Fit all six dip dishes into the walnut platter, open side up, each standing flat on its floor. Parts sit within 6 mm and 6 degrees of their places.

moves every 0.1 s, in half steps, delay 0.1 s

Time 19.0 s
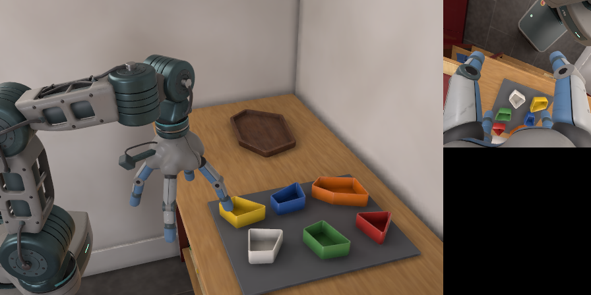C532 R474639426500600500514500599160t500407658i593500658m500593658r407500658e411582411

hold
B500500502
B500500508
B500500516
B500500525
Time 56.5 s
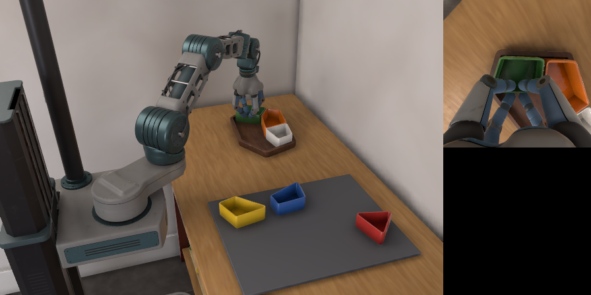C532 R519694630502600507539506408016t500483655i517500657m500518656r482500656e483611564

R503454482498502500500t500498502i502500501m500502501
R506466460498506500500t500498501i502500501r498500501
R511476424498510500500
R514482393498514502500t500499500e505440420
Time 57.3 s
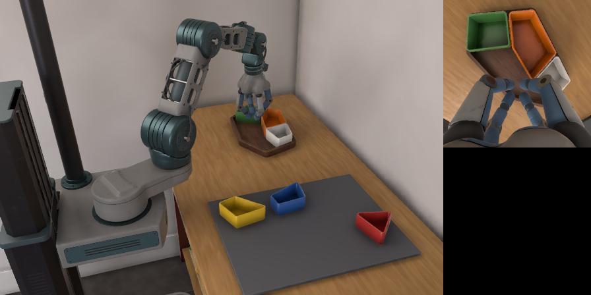C532 R524684601503600505527504404020t500480657i520500658m500520657r480500657e482594542

R520500367496518502500
R520500367494518502500
R518500367494518502500
R518500369496518500500
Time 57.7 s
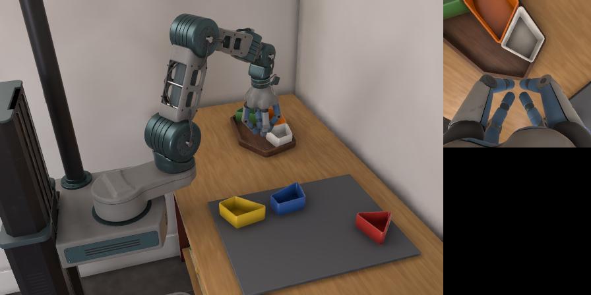C532 R528684572503600502515502401020t500480657i520500658m500520657r480500657e480587524

R520502369496516500500
R520504369494516502500
R520510369496518502500
R518514369496518500500e496496436
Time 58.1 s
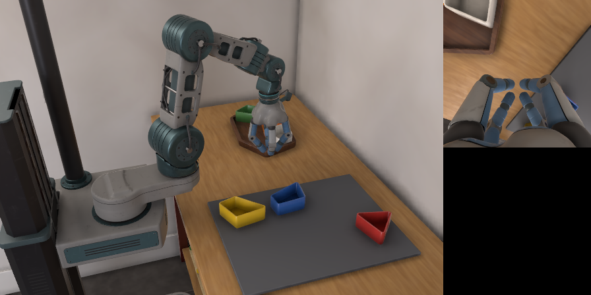C532 R532684544503600499502499400020t500480657i520500658m500520657r480500657e477584509

R518514373496516500500
R517514383496514500500
R513510413496512500500
R507506444498508500500
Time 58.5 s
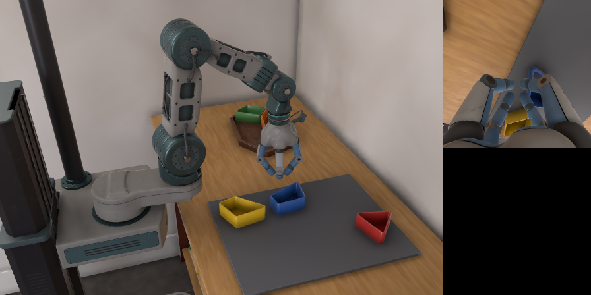C532 R536687517503600497490497401020t500480657i520500658m500520657r480500657e477583497

R504502474498504500500
R500502492
hold
hold
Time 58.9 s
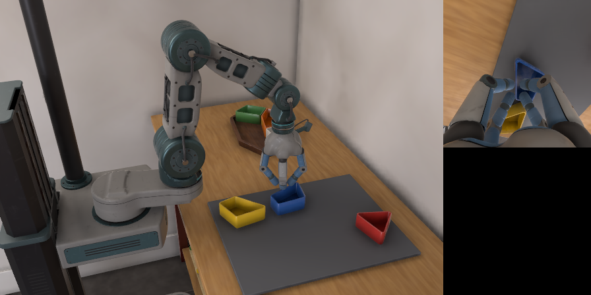C532 R537688509503600496486496401020t500480657i520500658m500520657r480500657e477583494

R500510500
R500522500
R500534500
R500536500t500504500i495500500m500496500r505500500
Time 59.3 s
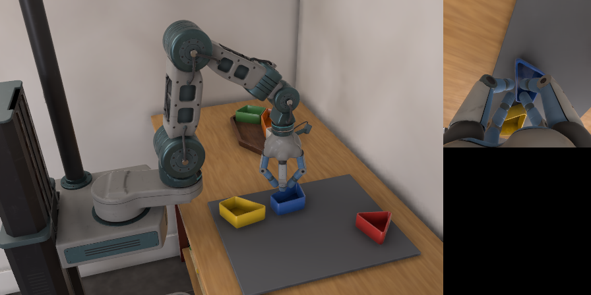C532 R537691509503600495486496401020t500480657i520500658m500520657r480500657e479583495

R500528500
R500518500t500505500i495500500m500496500r505500500
R500508500t500505500i495500500m500495500r505500500
Rt500505500i495500500r501500500
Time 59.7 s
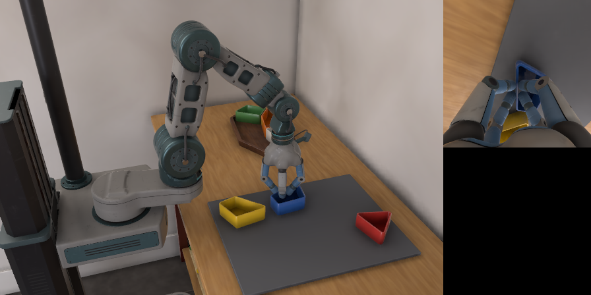C532 R537697509503600495486496401013t500484657i516500658m500516657r484500658e483584496

Rt500501500i499500500m500499500r501500500
Rt500510494i484500490m500485491r516500490
Rt500519487i469500478m500471480r531500479
Rt500526481i461500468m500462469r539500469
